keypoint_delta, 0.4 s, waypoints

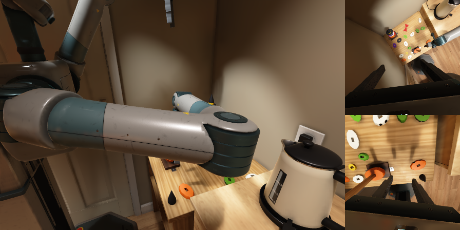R 4 436 582, -12 99 0, 6 1 -100, 68. L -3 -136 912, 7 100 -1, -9 0 -100, 128. Base. Camera 577, -1 38 93, 100 3 0

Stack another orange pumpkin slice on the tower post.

R540555436518485538399484575 L500500500500500499500500499 B500500500
